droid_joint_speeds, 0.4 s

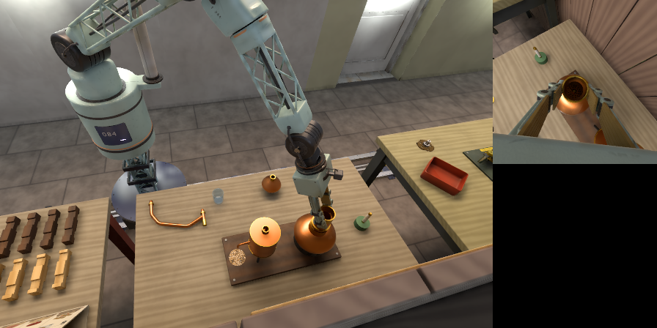R joints -47 55 87 0 11 0, 737 750 236, 31 32 -90, 73 -69 0, 58. Torso joints 223. Base. Camera 1067 343 1027, -60 19 -78, 24 97 5

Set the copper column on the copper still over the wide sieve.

[0.00, 0.02, 0.00, 0.00, -0.03, 0.00, 0.70, 0.000, 0.000, 0.000, 0.000]
